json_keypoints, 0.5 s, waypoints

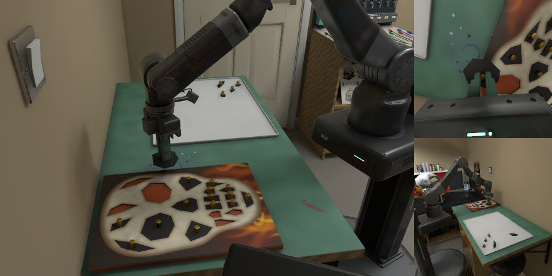R 642 -175 71, 0 0 -100, -9 100 0, 10. Base. Camera 911 547 571, -41 -75 -51, -88 48 0
{"arm": {"points": [642.5, -174.5, 191.3, 643.8, -189.7, 71.3, 641.0, -159.4, 71.3]}, "base": [0.0, 0.0, 0.000]}

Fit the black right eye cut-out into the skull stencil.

{"arm": {"points": [696.8, -104.1, 173.5, 699.9, -113.3, 53.5, 693.7, -93.9, 53.6]}, "base": [0.0, 0.2, 0.000]}
